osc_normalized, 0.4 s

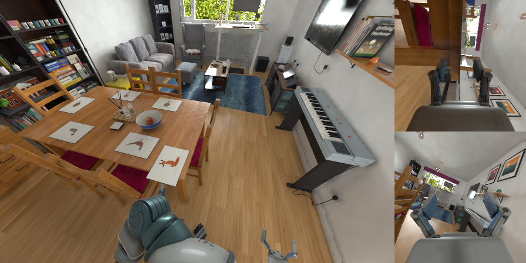R 372 -144 186, 66 48 58, 28 -87 40, 96. L 144 472 4, 76 65 0, 1 0 100, 58. Base. Head 45 46. Camera 61 58 928, 49 49 -72, 70 -71 0

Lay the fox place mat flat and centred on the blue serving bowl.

[0.000, 0.000, 0.000, 0.000, 0.000, 0.000, -1.00, 0.030, 0.034, 0.004, -0.002, -0.004, 0.001, -0.21, 0.000, 0.000, 0.000, 0.000, 0.000]
